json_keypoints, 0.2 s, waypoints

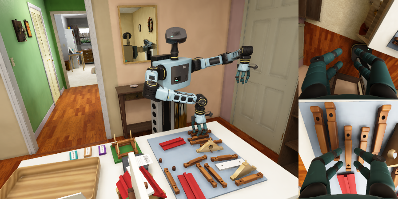R 467 -187 61, 0 0 -100, 94 -35 0, 27, tips 19 -21 131, 19 21 131, -19 21 131, -19 -21 131. L 465 296 302, 0 0 -100, 0 -100 0, 27, tips 19 22 131, 19 -22 131, -19 -22 131, -19 22 131. Base. Camera 1081 -997 674, -76 54 -36, 59 80 -5
{"right": {"points": [466.9, -187.2, 181.3, 445.0, -178.8, 61.3, 488.6, -194.9, 61.2], "thumb": [18.5, -21.3, 130.8], "index": [18.6, 21.5, 131.4], "middle": [-18.6, 21.3, 131.2], "ring": [-18.6, -21.4, 130.8]}, "left": {"points": [464.8, 295.5, 422.0, 465.1, 272.1, 302.0, 465.0, 319.1, 302.1], "thumb": [18.6, 21.6, 131.2], "index": [18.6, -21.6, 131.1], "middle": [-18.6, -21.7, 131.0], "ring": [-18.6, 21.8, 130.9]}, "base": [0.0, 0.0, 0.000]}

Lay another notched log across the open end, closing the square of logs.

{"right": {"points": [468.2, -187.0, 159.7, 446.0, -178.5, 39.8, 489.7, -194.6, 39.6], "thumb": [18.5, -20.9, 131.1], "index": [18.6, 21.4, 131.5], "middle": [-18.6, 21.4, 131.2], "ring": [-18.6, -20.7, 130.7]}, "left": {"points": [465.2, 295.6, 421.8, 465.5, 272.4, 301.7, 465.4, 319.2, 301.8], "thumb": [18.6, 21.8, 131.3], "index": [18.6, -21.6, 130.6], "middle": [-18.6, -22.1, 130.6], "ring": [-18.6, 22.2, 130.6]}, "base": [-0.1, 0.1, 0.000]}
